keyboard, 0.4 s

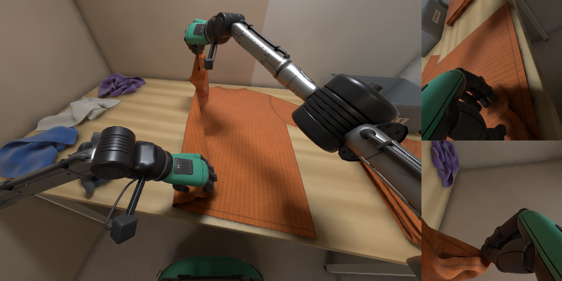R -52 174 634, 0 64 77, -92 -30 25, 0, tips 15 48 123, 22 52 126, 2 50 127, -12 47 122, -28 49 109. L -40 364 158, -1 99 15, -99 1 -12, 34, tips 15 -22 124, 21 -71 125, 4 -71 125, -12 -72 122, -28 -74 109. Base. Head 0 34. Camera 400, 0 74 67, 100 0 0

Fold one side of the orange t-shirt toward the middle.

L> f10 ring 0 1 0 little 0 1 0
